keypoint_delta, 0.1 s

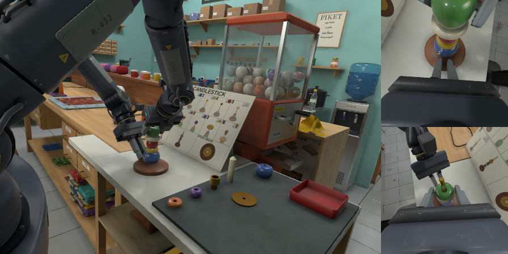R -105 221 742, -37 70 60, 85 0 52, 51. L -142 321 771, 52 76 -39, -59 0 -80, 13. Base. Camera 355, 2 26 97, 100 -9 0

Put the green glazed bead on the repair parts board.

R501500500511501507489501493 L500507499502501505497501498 B500500500
